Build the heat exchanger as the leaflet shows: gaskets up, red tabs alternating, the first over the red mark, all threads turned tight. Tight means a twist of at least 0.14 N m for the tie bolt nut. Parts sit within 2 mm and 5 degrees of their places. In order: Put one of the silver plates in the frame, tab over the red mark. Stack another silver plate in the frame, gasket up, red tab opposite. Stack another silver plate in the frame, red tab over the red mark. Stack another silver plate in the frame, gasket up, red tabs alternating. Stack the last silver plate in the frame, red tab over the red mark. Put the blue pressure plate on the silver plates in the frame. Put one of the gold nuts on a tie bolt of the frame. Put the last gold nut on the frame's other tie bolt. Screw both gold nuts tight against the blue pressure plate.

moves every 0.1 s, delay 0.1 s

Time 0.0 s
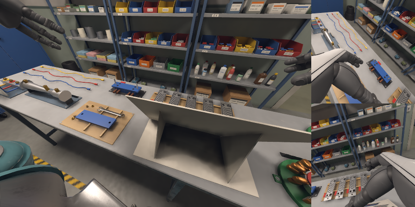C542 R562517295438561549567509573096t515488623i521606624m504606625e622532221 L429511336566565538571462440096t515512623i521394624m504394625e373520270 E529542

hold
E509499
E532496
E564492
E597488
E623485
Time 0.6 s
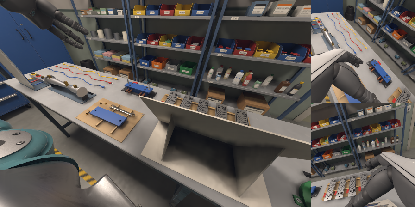C541 R569517287444561556575509565096t515488623i521606624m504606625e621532206 L442512343570565530563462432096t515512623i521394624m504394625e378520284 E535541

E636484
E635484
E621486
E594489
E558493
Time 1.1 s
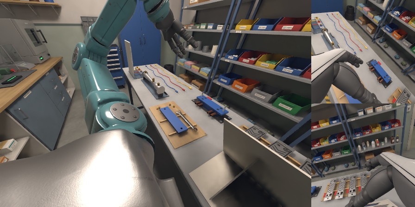C536 R590519223497561579600509497096t515488623i521606624m504606625e573534129 L534514351572565475501462407096t515512623i521394624m504394625e447522350 E578536

hold
hold
hold
hold
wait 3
R499495500e500497501 L499495500e495493498
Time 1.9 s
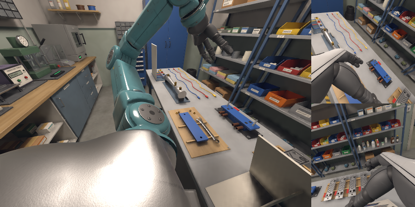C535 R588520210508561579598509483096t515488623i521606624m504606625e558535119 L552514344567565464488462408096t515512623i521394624m504394625e465523356 E586535

R498486500e498490502 L498487500e490482496
R497478500500500499500e496482503 L497478500500500499500e488472495
R498473500e495478503 L498474500e490467495
R500474500e496478503 L500473500e493467496
R501478500e496480503 L501477500e495471497
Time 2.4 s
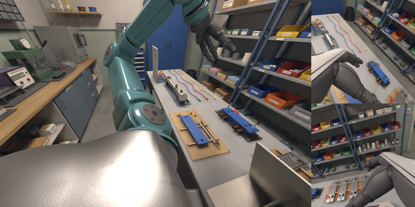C535 R591518210509561579598508483096t515488623i521606624m504606625e560535121 L554513344568564464487463408096t515512623i521394624m504394625e465519355 E586535

R501482500e495482501 L501481500e496475499
R501483500e494483500 L501483500e495475499
R502487500e494485499 L502487500500500500500e495477500
R502495500500500501500 L502494500e497486499
R502500500
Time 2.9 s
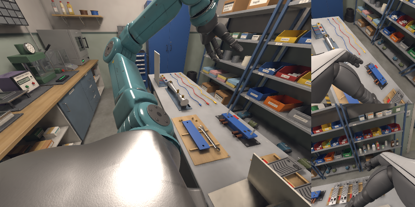C535 R596520210509561579598508483096t515488623i521606624m504606625e562537121 L559514345568564464487463408096t515512623i521394624m504394625e466516354 E586535

hold
L500499500
L499499500
hold
B496505502
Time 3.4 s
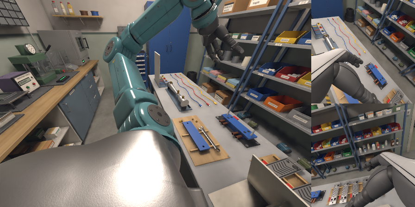C535 R596520210508561579598509483096t515488623i521606624m504606625e562537121 L560514345568564464487462408096t515512623i521394624m504394625e466516354 E586535

B491515505
B484526509
B477535513
B472542516
L499500500500500500500 B469548517
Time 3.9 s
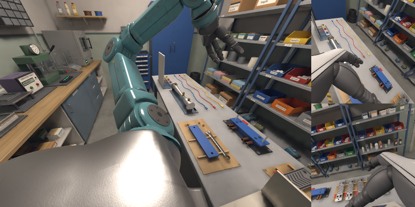C535 R596520210508561579598509483096t515488623i521606624m504606625e562537122 L560514345568565464488463408096t515512623i521394624m504394625e466516354 E586535

B466552519
B465553519
B465552519
L499499499 B468550518
L500499499 B471545517
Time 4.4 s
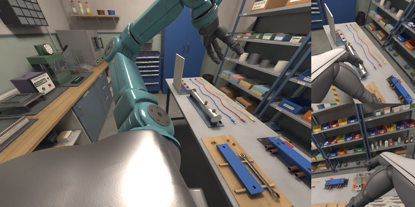C535 R596520210508561579598509483096t515488623i521606624m504606625e562537121 L560515345568565464488462408096t515512623i521394624m504394625e466516354 E586535

B475538514
B481529511
B487519507
B494509503
B499503501
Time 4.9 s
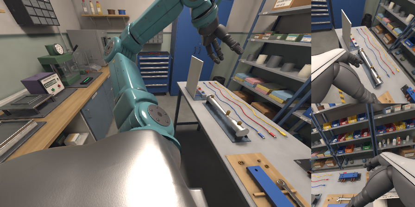C535 R596520210508561579598509483096t515488623i521606624m504606625e563537121 L560514345568564464487462408096t515512623i521394624m504394625e467516353 E586535

B501504500
B501508500
B500514500
B499518500
B499523500
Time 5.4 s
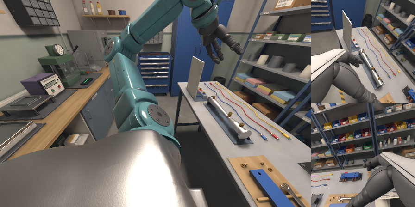C535 R596520210508561579598509483096t515488623i521606624m504606625e562537123 L560514345568565465488463408096t515512623i521394624m504394625e466516355 E586535

B500526500
B500530500
B500534500
B500538500
B500541500
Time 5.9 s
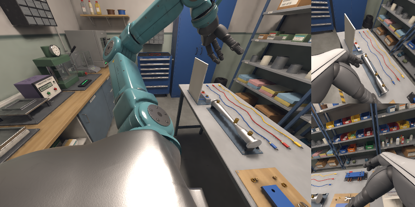C535 R596520210508561579598509483096t515488623i521606624m504606625e562537122 L560514345568565465488463408096t515512623i521394624m504394625e466516354 E586535

B500545500
B500548500
B500551500
B500554500
B500557500
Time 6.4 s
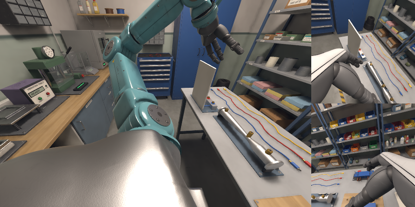C535 R596520210508561579598509483096t515488623i521606624m504606625e562537122 L560514345568565465488463408096t515512623i521394624m504394625e466516354 E586535

B500560500
B500563500
B500565500
B500566500
B500568500
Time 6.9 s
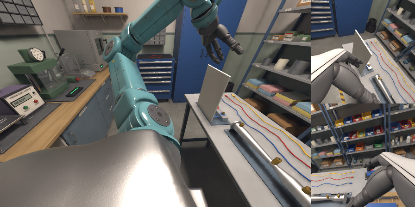C535 R596520210508561579598509483096t515488623i521606624m504606625e562537121 L560514345568565465488463408096t515512623i521394624m504394625e466516354 E586535

B500570500
B500572500
B500573501
B500574501
B500574500
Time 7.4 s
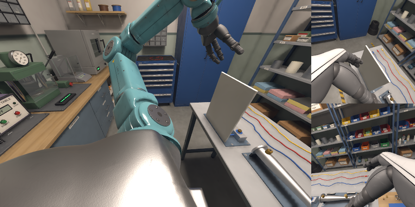C535 R596520210508561579598509483096t515488623i521606624m504606625e562537121 L560514345568565464488463408096t515512623i521394624m504394625e466516354 E586535

B500575499
B500575500
B500575500
B500575500
B500575500
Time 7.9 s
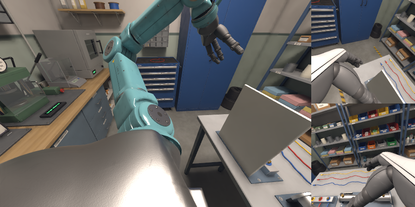C535 R596520210508561579598509483096t515488623i521606624m504606625e562537121 L560514345568565464488463408096t515512623i521394624m504394625e466516354 E586535

B500574500
B500572500
B500571500
B500569500
B500568500
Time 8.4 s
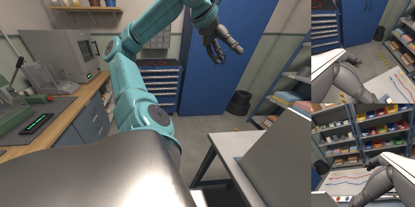C535 R596520210508561579598509483096t515488623i521606624m504606625e562537121 L560514345568565464488463408096t515512623i521394624m504394625e466516354 E586535

B500566500
B500564500
B500562501
B500559501
B500556500
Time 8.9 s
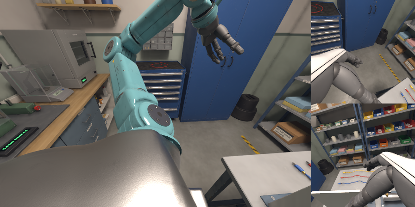C535 R596520210508561579598509483096t515488623i521606624m504606625e562537121 L560514345568565464488462408096t515512623i521394624m504394625e466516354 E586535

B500553500
B500550500
B500547500
B500544500
B500540500
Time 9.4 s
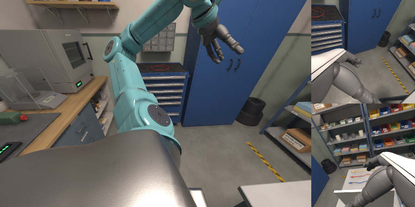C535 R596520210508561579598509483096t515488623i521606624m504606625e562537121 L560514345568565464488462408096t515512623i521394624m504394625e466516354 E586535

B500536500
B500532500
B500528500
B500524500
B500521500
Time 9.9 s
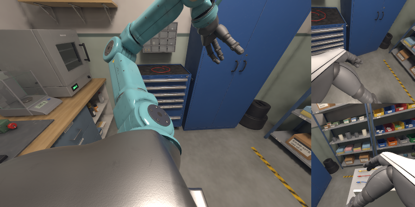C535 R596520210508561579598509483096t515488623i521606624m504606625e562537121 L560514345568565464488462408096t515512623i521394624m504394625e466516354 E586535

B500517500
B500512500
B500507500
hold
hold
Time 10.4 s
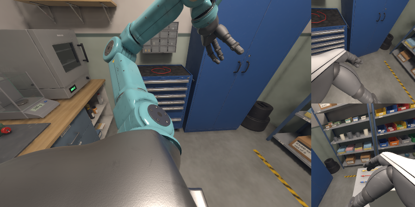C535 R596520210508561579598509483096t515488623i521606624m504606625e562537121 L560514345568565464487462408096t515512623i521394624m504394625e466516354 E586535

hold
B500502499
B500506496
B500511491
B500515487
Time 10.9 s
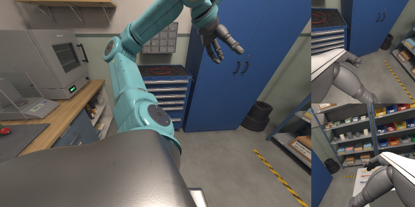C535 R596520210508561579598509483096t515488623i521606624m504606625e562537122 L560514345568565465488463408096t515512623i521394624m504394625e466516354 E586535

B501519484
B501524481
B501528477
B501532473
B501536469
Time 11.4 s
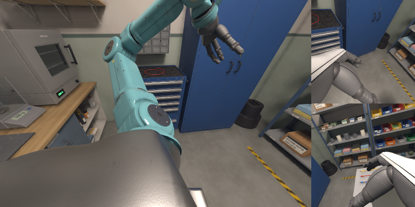C535 R596520210508561579598509483096t515488623i521606624m504606625e562537122 L560514345568565465488463408096t515512623i521394624m504394625e466516354 E586535

B502540466
B502544463
B502547461
B503551458
B503554454
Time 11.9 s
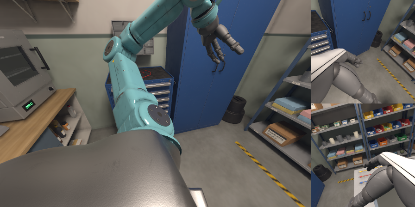C535 R596520210508561579598509483096t515488623i521606624m504606625e562537121 L560514345568565465488463408096t515512623i521394624m504394625e466516354 E586535

B503557451
B504560450
B504562448
B504565445
B504567443
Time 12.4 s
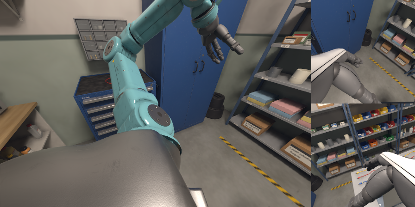C535 R596520210508561579598509483096t515488623i521606624m504606625e562537121 L560514345568565465488463408096t515512623i521394624m504394625e466516354 E586535

B505569442
B505570441
B505572440
B505573439
B505574438
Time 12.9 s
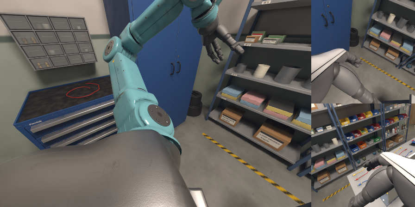C535 R596520210508561579598509483096t515488623i521606624m504606625e559537124 L560514345567565465488463408096t515512623i521394624m504394625e469516358 E586535

B505574437
B505574437
B505574437
B505574437
B505574438
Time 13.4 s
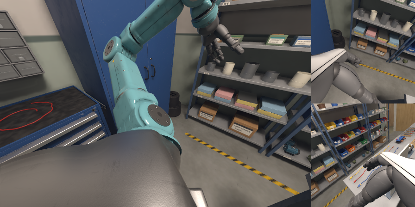C535 R596520210508561579598509483096t515488623i521606624m504606625e559537124 L560514345567565465488463408096t515512623i521394624m504394625e469516358 E586535

B505573439
B505572440
B505571441
B505569442
B505567443
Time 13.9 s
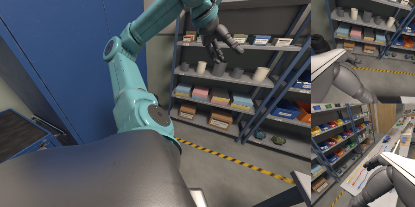C535 R596520210508561579598509483096t515488623i521606624m504606625e560537124 L560514345567565464488463408096t515512623i521394624m504394625e469516358 E586535

B504564445
B503562447
B503560450
B503557452
B503554455
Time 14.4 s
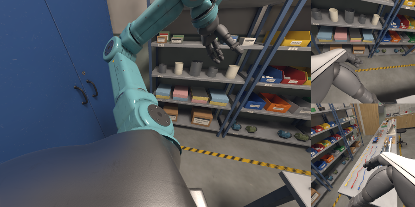C535 R596520210508561579598509483096t515488623i521606624m504606625e562537121 L560514345568565464488463408096t515512623i521394624m504394625e466516354 E586535

B503551458
B503547460
B502543463
B501539466
B501536470
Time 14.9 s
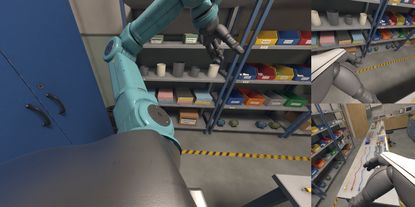C535 R596520210508561579598509483096t515488623i521606624m504606625e562537121 L560514345567565464488462408096t515512623i521394624m504394625e466516354 E586535

B501532474
B501528477
B501523480
B501519484
B500514488
